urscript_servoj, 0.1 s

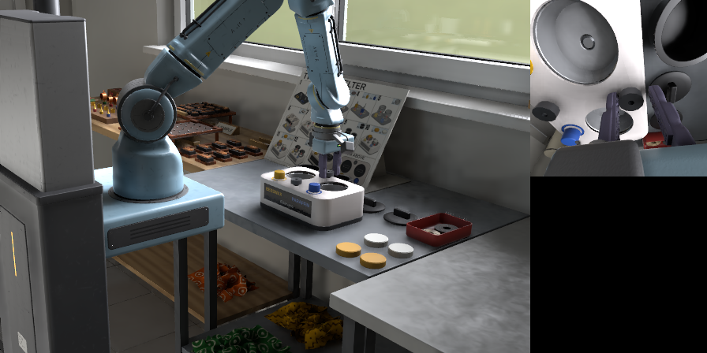R joints 26 41 20 119 -38 29 -80, 495 -83 95, 0 0 -100, 100 1 0, 34. Torso joints 511. Base. Camera -598 -1191 556, 61 74 -29, 78 -63 2
servoj([0.4566, 0.7142, 0.3498, 2.0748, -0.6719, 0.5087, -1.3976])
rq_move(134)
set_torso([0.511])
set_base([0.000, 0.000, 0.0000])

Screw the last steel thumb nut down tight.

servoj([0.5521, 0.7403, 0.4607, 2.0663, -0.8393, 0.5593, -1.7940])
set_base([0.000, 0.000, -0.0001])
